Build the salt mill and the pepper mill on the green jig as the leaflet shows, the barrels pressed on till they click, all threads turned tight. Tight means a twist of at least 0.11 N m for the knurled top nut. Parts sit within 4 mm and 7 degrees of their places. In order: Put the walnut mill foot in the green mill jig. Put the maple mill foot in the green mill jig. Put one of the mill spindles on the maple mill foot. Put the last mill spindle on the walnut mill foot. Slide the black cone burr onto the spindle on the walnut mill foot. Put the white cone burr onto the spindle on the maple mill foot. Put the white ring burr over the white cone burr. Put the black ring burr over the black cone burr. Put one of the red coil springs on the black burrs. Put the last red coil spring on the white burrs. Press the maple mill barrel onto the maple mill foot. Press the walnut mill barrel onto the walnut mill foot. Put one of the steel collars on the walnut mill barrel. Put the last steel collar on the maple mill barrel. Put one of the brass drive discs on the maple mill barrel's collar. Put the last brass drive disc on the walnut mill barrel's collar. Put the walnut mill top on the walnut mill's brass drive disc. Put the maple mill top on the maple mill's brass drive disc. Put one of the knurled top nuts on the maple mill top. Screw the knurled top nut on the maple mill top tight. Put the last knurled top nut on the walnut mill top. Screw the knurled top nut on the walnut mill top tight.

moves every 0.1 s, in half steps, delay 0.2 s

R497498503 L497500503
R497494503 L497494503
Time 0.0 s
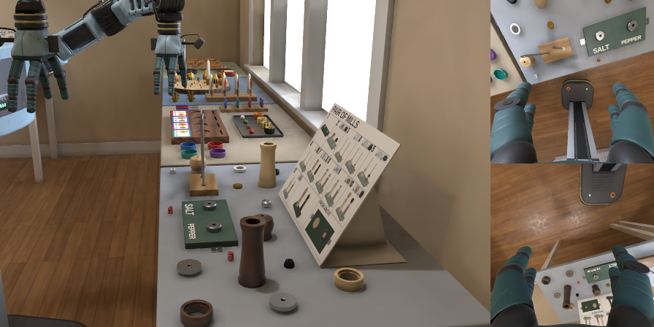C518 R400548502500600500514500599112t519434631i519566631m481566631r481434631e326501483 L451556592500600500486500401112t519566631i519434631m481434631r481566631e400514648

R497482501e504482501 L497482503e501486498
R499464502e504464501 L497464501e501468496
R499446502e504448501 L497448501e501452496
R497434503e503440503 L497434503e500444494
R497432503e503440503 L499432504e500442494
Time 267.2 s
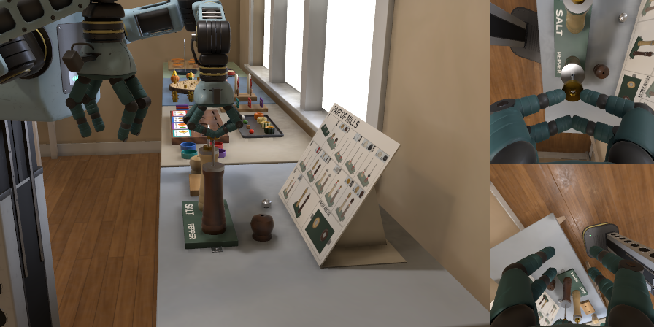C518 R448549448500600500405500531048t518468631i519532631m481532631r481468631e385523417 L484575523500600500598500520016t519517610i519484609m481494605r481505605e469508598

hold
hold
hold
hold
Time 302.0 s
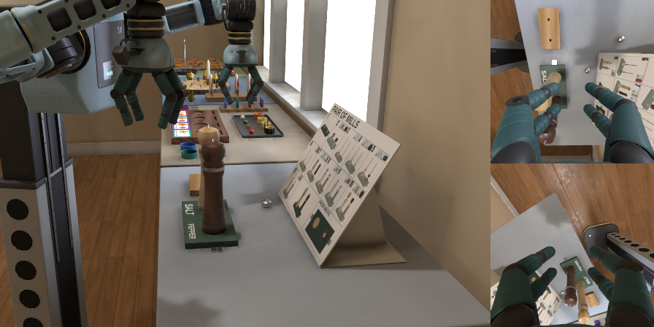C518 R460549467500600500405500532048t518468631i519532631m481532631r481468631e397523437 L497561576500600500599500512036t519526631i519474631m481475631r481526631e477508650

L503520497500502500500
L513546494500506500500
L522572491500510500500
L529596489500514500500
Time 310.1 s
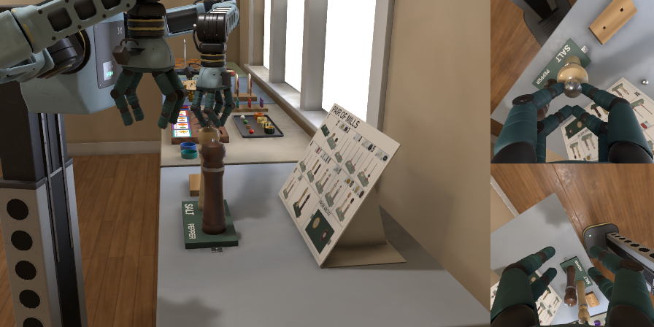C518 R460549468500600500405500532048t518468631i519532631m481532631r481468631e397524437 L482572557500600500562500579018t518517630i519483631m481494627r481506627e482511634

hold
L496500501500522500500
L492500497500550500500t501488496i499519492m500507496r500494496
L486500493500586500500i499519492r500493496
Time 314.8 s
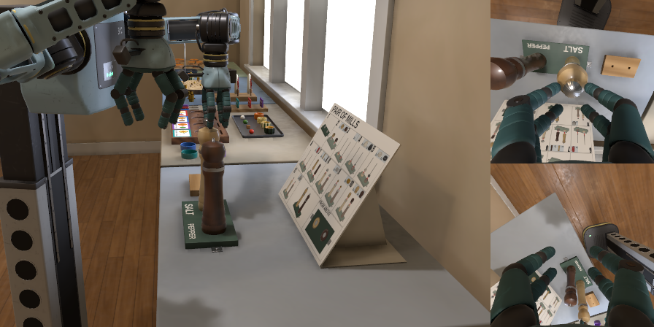C518 R460549468500600500405500532048t518468631i519532631m481532631r481468631e397524437 L483572561500600500475500597032t518525631i519476631m481478630r481522630e483522637

L483498518500368500500e496492518
L479498518500354500500e495488513
L478500514500348500500
L475500511500346500500
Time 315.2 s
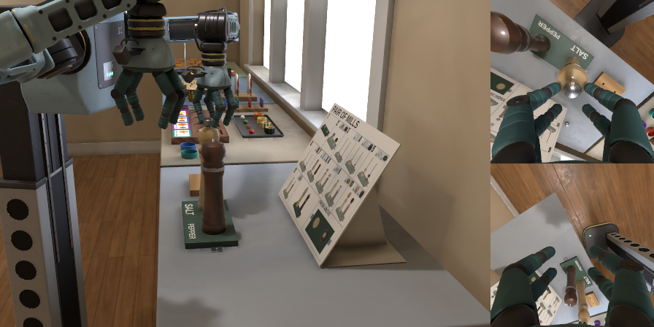C518 R461549468500600500405500532048t518468631i519532631m481532631r481468631e397524437 L481572563500600500426500567032t518525631i519476631m481476631r481524631e482522639

L475498504500346500500
L475498500500344500500
L475498493500344500500
L476500490500344500500
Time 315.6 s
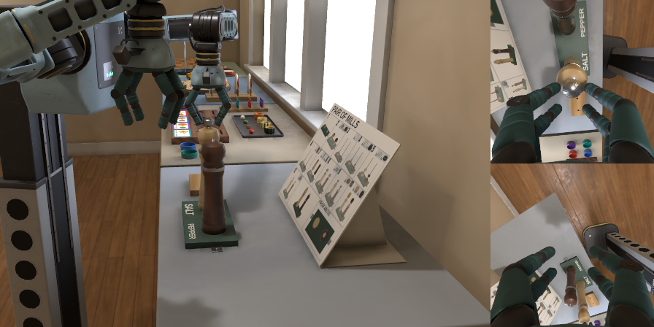C518 R460549468500600500405500532048t518468631i519532631m481532631r481468631e397524437 L477572564500600500401500488032t518525631i519476631m481476631r481524631e482520641

L479500487500346500500e503486478
L485500482500346500500e503482478
L490500480500346500500
L494500479500346500500
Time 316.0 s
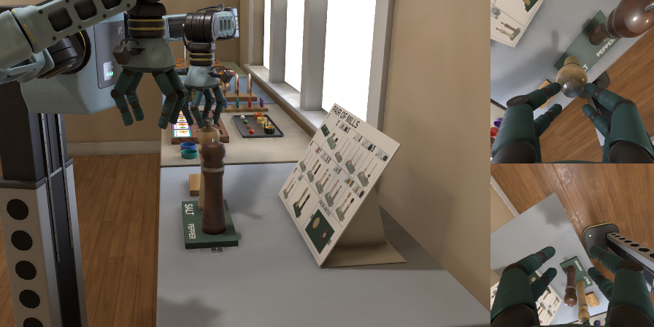C518 R461549468500600500405500532048t518468631i519532631m481532631r481468631e397523437 L474572562500600500455500411032t518525631i519476631m481476631r481524631e483518638

L501498479500344500500
L505498479500344500500
L510498482500344500500
L514500484500346500500
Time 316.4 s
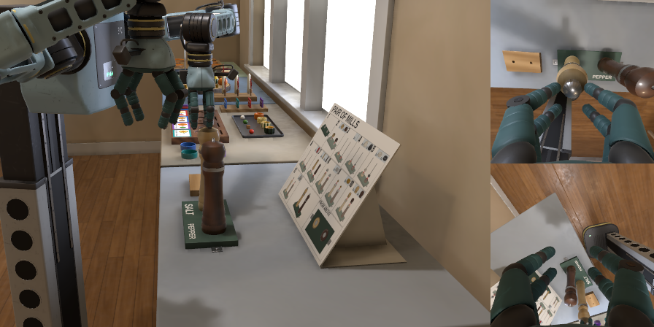C518 R460549467500600500405500532048t518468631i519532631m481532631r481468631e397524437 L474572558500600500529500404032t518525631i519476631m481476631r481524631e483516635

L517500489500346500500
L520500492500346500500
L520498498500346500500
L522498503501346498500e497482501
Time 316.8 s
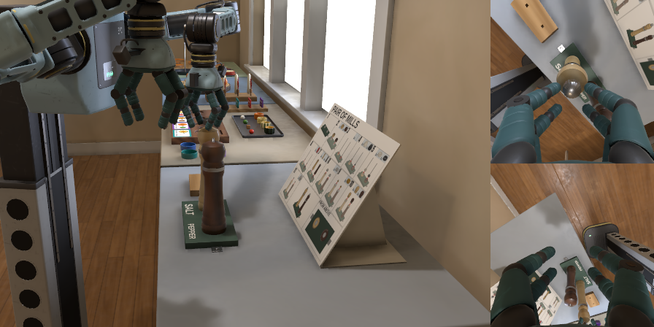C518 R460549467500600500405500532048t518468631i519532631m481532631r481468631e397524437 L477572555499600500595501470032t518525631i519476631m481476631r481524631e483515632

L521498507501346498500e496480505
L521500513500344500500
L516500516500358500500
L511498517500380500500
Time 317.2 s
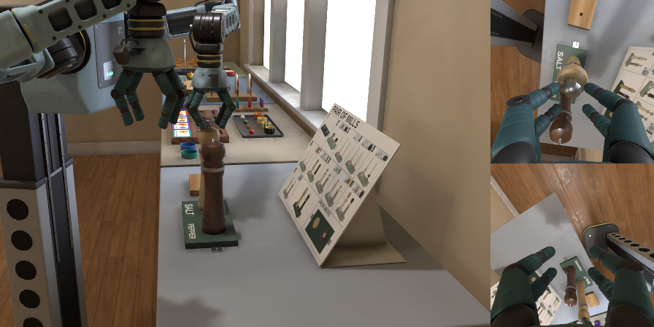C518 R461549468500600500405500532048t518468631i519533631m481532631r481468631e397524437 L480572556500600500590500544032t518525631i519476631m481476631r481524631e483513632

L506498513500416500500
L504498508500452500500
L501500504
hold
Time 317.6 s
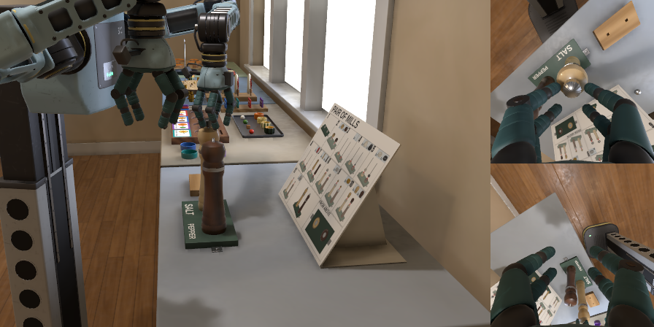C518 R461549468500600500405500532048t518468631i519532631m481532631r481468631e397524437 L482572558500600500546500589032t518525631i519476631m481476631r481524631e482511634

hold
hold
Lt500495500i500505500m500506500r500494500
Lt500489500i500511500m500511500r500489500
Lm500507500r500495500
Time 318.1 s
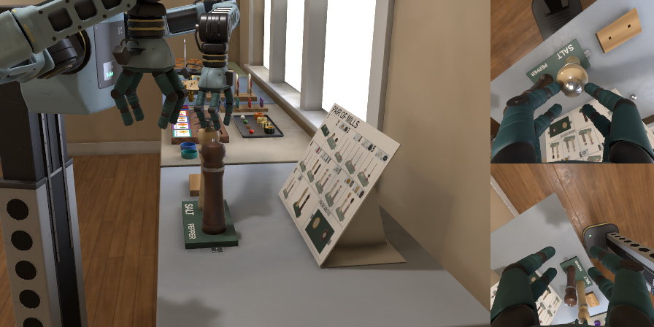C518 R460549468500600500405500532048t518468631i519533631m481532631r481468631e397524437 L482572558500600500541500591032t518524631i519476631m481477631r481524631e482511634

Lt500496500i500504500m500505500r500494500
Li500505498m500503499r500496498
Lt500493497i500513495m500510496r500489496
Lt500488495i500519492m500516493r500484493
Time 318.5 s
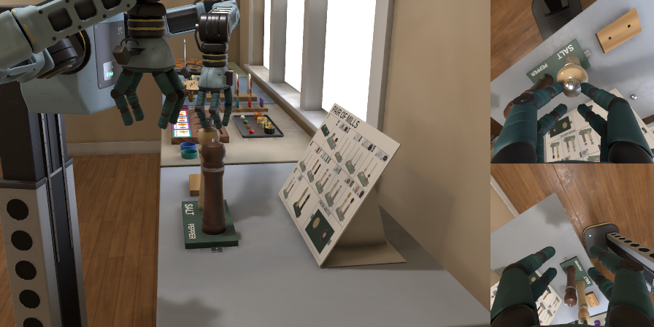C518 R460549468500600500405500532048t518468631i519532631m481532631r481468631e397524437 L482572558500600500541500591021t518518631i519481632m481485631r481515631e482511634

Lt500487495i500520492m500515493r500485493
L497498501500504500500t500487495i500521491m500511495r500489495
L494498498500524500500
L493498496500550500500
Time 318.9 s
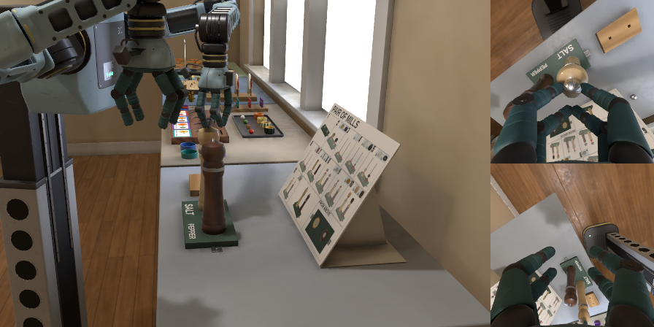C518 R461549468500600500405500532048t518468631i519532631m481532631r481468631e397524437 L482572558500600500542500591018t518517631i519482631m481494627r481506627e482511634

L488498492498588499500
L484498490498620499500
L480498491498640499500
L477498492500650500500
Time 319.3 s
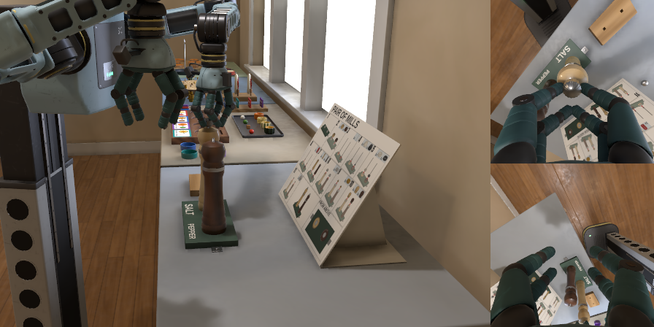C518 R461549468500600500405500532048t518468631i519532631m481532631r481468631e397524437 L481572557500600500568500573018t519517631i519482631m481494627r481506628e483511633

L473498497500652500500
L474498502500654500500
L474500508500654500500e501506503
L476500513498654499500
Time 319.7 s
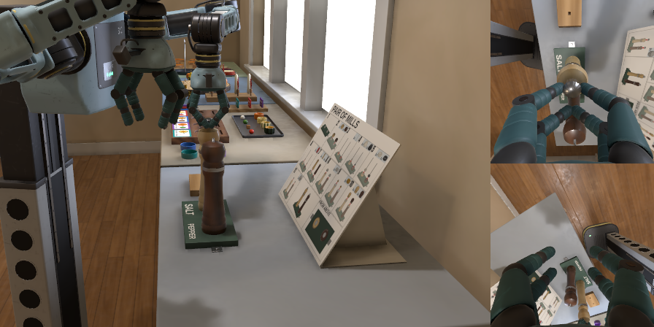C518 R461549467500600500405500532048t518468631i519532631m481532631r481468631e397524437 L478572555500600500600500500018t519517631i519482631m481494627r481506628e483514632

L479498518498654499500
L482498521500654500500
L488498523500654500500
L492500525500656500500
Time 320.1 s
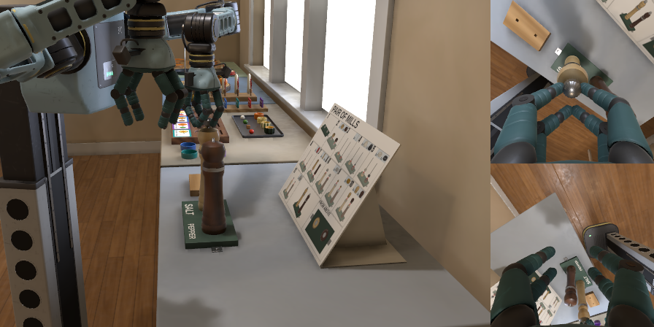C518 R460549468500600500405500532048t518468631i519532631m481532631r481468631e397523437 L475572557500600500565500424018t519517631i519482631m481494627r481506628e483515633

L497500527500656500500
L502500526500654500500
L506498525500654500500
L511500523498654499500
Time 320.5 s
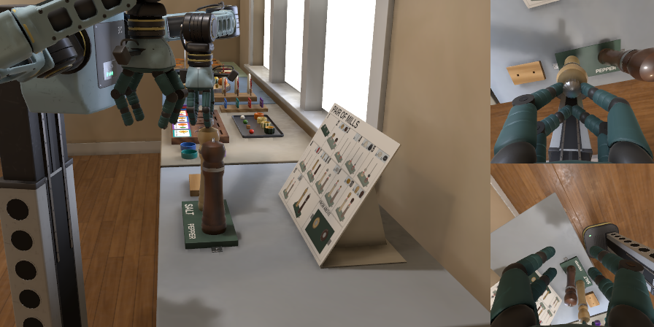C518 R460549468500600500405500532048t518468631i519532631m481532631r481468631e397523437 L474572561500600500473500404018t519517630i519482631m481494627r481506628e483518637

L517500518498656499500e495506520
L518500515500656500500e497502516
L522500510500654500500
L521500505500654500500
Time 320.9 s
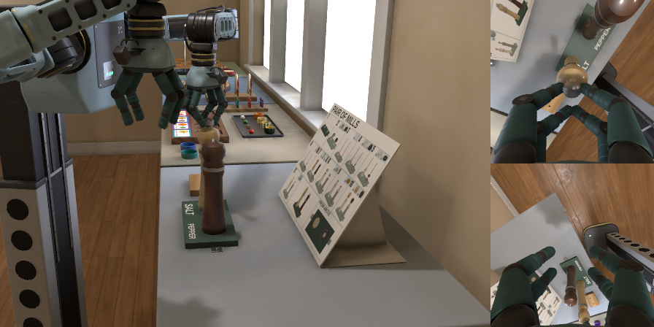C518 R461549468500600500405500532048t518468631i519532631m481532631r481468631e397523437 L476572564500600500414500449018t519517631i519482631m481494627r481506628e482519640

L522498499500654500500
L521498494500654500500
L518500489500656500500
L515500486498652499500
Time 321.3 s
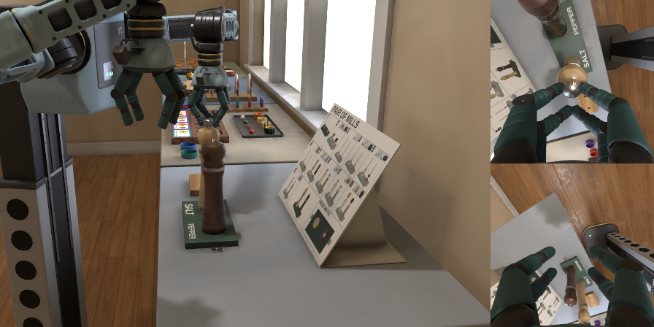C518 R461549468500600500405500532048t518468631i519533631m481532631r481468631e397524437 L480572564500600500405500532018t519517631i519482631m481494627r481506628e482520641

L509500486498632499500
L506498489500604500500
L503498492500566500500
hold
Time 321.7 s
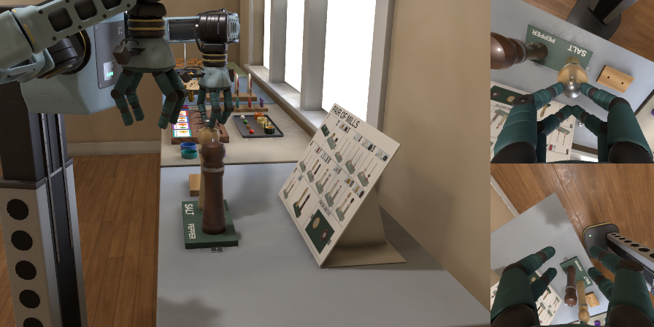C518 R461549467500600500405500532048t518468631i519532631m481532631r481468631e397524437 L482572562500600500457500590018t519517630i519482631m481494627r481506628e483522639

hold
hold
hold
hold
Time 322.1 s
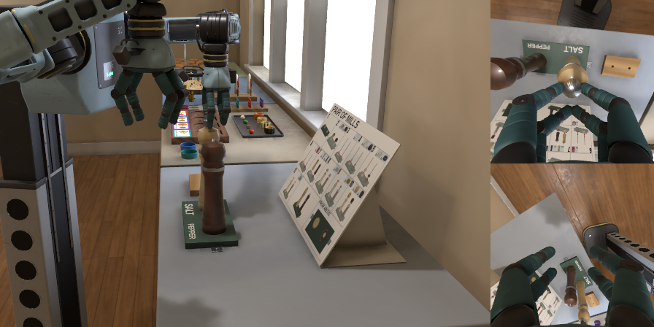C518 R461549468500600500405500532048t518468631i519532631m481532631r481468631e397524437 L483572561500600500477500597018t519517631i519482631m481494627r481506628e483522637

Lt500494498i500511497m500505498r500495498
Lt500499500i500499500m500499500r500499500
Lt500502500i500498500m500498500r500502500
Lt500504500i500496500m500496500r500504500
Lt500507500i500494500m500489501r500512501
Lt500507500m500487502r500513502
Lt500503500i500498500m500488502r500512502
L497500503m500492502r500508502
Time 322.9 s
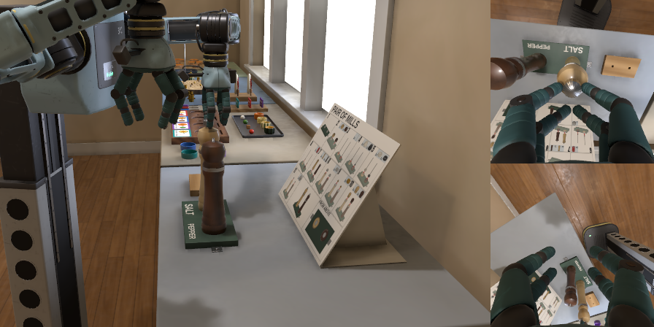C518 R460549468500600500405500532048t518468631i519532631m481532631r481468631e397524437 L483572561500600500477500597027t519521631i519478631m481489628r481510628e483522637

L496500505500488500500
L495500509500464500500r500503501
L494498513500430500500e497490508
L490498518500394500500
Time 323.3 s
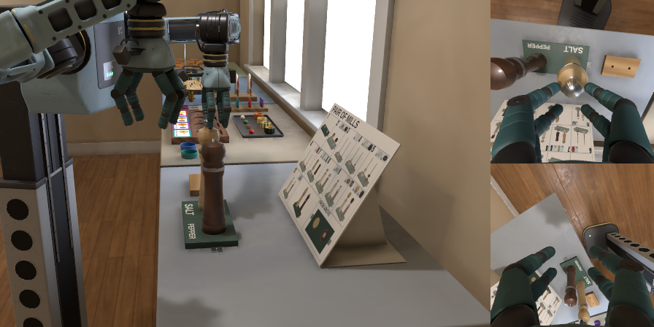C518 R460549468500600500405500532048t518468631i519532631m481532631r481468631e397524437 L483572561500600500476500597033t519525631i519475631m481478630r481522631e483522637

L485498518500368500500m500499500
L479500518500354500500
L476500513500348500500
L475498511500346500500
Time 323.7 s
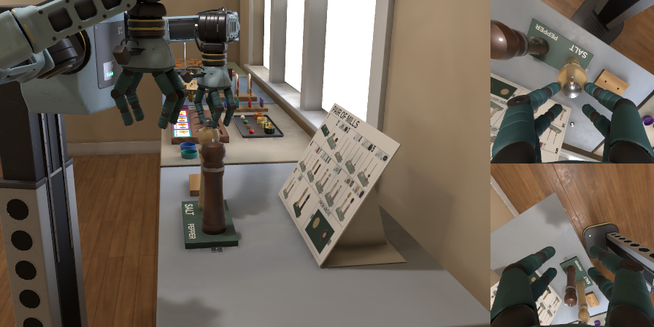C518 R460549468500600500405500532048t518468631i519532631m481532631r481468631e397524437 L481572563500600500425500566033t519525631i519476631m481477631r481523631e482521640

L475498504500346500500
L475498500500346500500
L477500494500346500500e501484490
L478500490500346500500e503484486
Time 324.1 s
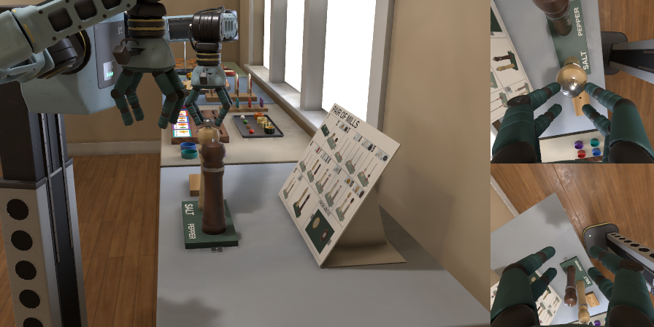C518 R460549468500600500405500532048t518468631i519532631m481532631r481468631e397524437 L477572564500600500401500486033t519525631i519476631m481476631r481524631e482520641

L480500485500346500500
L483498482500346500500
L490498480500346500500
L494498479500346500500
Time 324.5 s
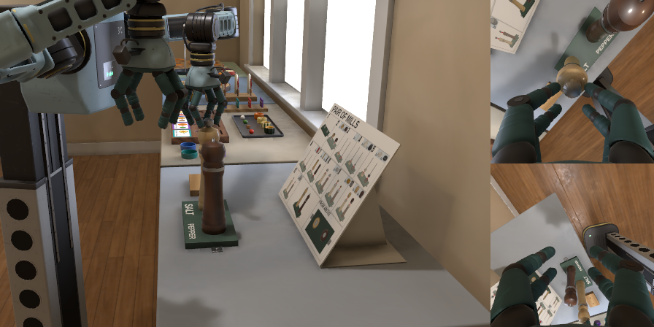C518 R460549468500600500405500532048t518468631i519532631m481532631r481468631e397524437 L474572563500600500437500422033t519525631i519476631m481476631r481524631e482518639

L501500479500346500500
L505500480500346500500
L508500482500346500500
L514500484500344500500e500484481
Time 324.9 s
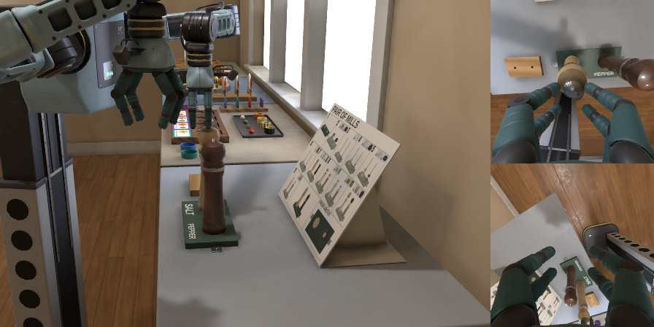C518 R460549468500600500405500532048t518468631i519532631m481532631r481468631e397523437 L474572559500600500518500402033t519525631i519476631m481476631r481524631e483517635

L517498489500344500500
L520498492500346500500
L522498499500346500500
L522500503501346498500
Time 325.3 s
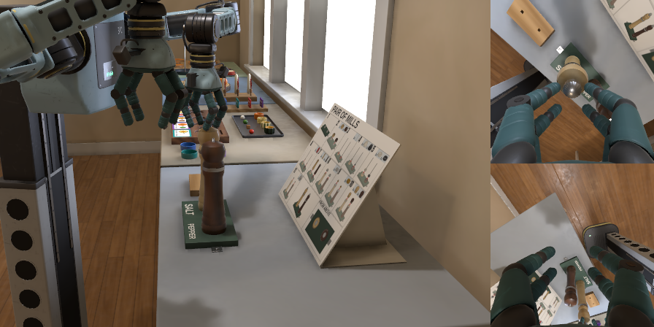C518 R460549468500600500405500532048t518468631i519532631m481532631r481468631e397524437 L476572556500600500587500451033t519525631i519476631m481476631r481524631e483515632

L521500507501346498500
L519500513500346500500
L516498516500358500500
L511498517500382500500
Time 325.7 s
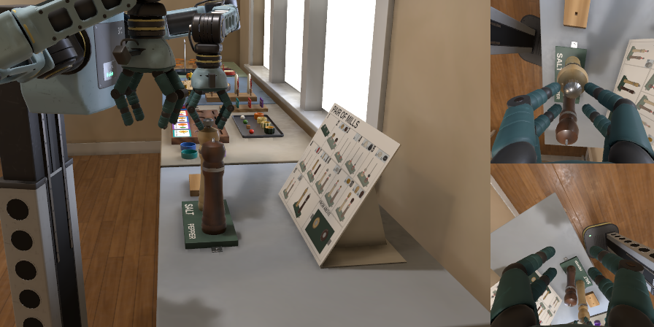C518 R461549468500600500405500532048t518468631i519533631m481532631r481468631e397524437 L480572556500600500594500534033t519525631i519476631m481476631r481524631e483513632

L506498513500416500500
L504500508500452500500
L501500504
hold
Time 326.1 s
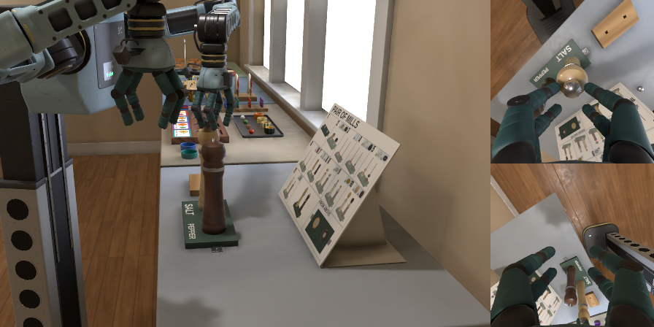C518 R460549468500600500405500532048t518468631i519532631m481532631r481468631e397524437 L482572558500600500550500587033t519525631i519476631m481476631r481524631e482511634

hold
hold
Lt500495500i500506500m500505500r500494500
Lt500497500i500503500m500502500r500498500
Lt500495499i500509498m500508498r500492498
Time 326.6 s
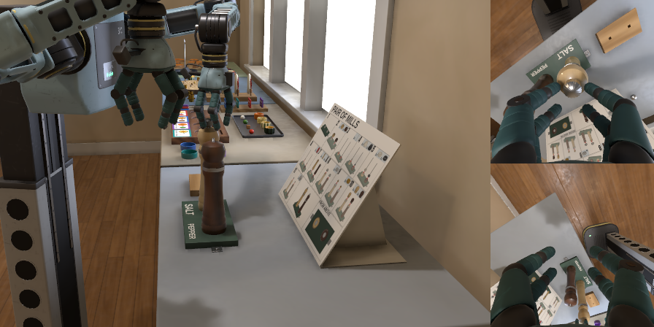C518 R460549467500600500405500532048t518468631i519532631m481532631r481468631e397524437 L482572558499600500541500591033t519525631i519476631m481476631r481524631e482511634

Lt500496500i500505500m500504500r500495500
Li500505500
Lt500502500i500499500m500502501r500497501
Lt500502500m500503501r500497501
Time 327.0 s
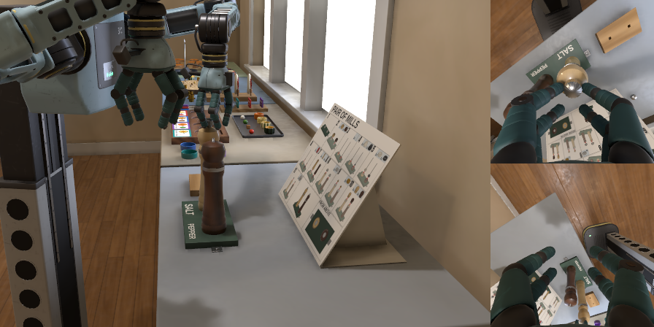C518 R460549468500600500405500532048t518468631i519532631m481532631r481468631e397524437 L482572558500600500542500591022t519520631i519481631m481482630r481517630e482511634

Lm500504500r500497500
Lt500496499i500506498m500504498r500496498
Lt500491498i500514496m500510496r500489495
Lt500487496i500520493m500516493r500483492
Lt500487495i500519492
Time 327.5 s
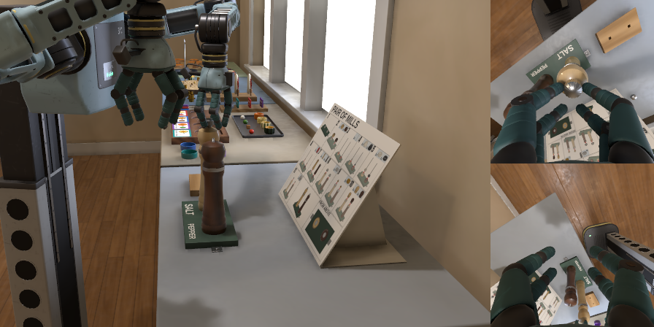C518 R461549468500600500405500532048t518468631i519532631m481532631r481468631e397524437 L482572558500600500542500591023t519521631i519481631m481486631r481513631e482511634

L497498501500504500500t500487495i500520492m500510495r500490495
L496498499500524500500
L493498496498550499500
L488498492498588499500
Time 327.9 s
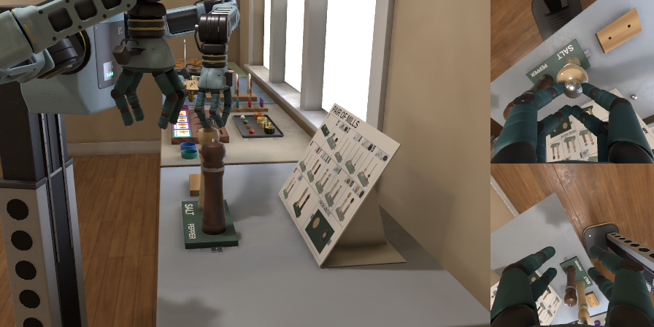C518 R461549468500600500405500532048t518468631i519532631m481532631r481468631e397524437 L482572558500600500542500591018t519518630i519484630m481493628r481505627e482511634

L482498490500620500500e503504484
L480498491500640500500
L477498492500650500500
L475500498500654500500
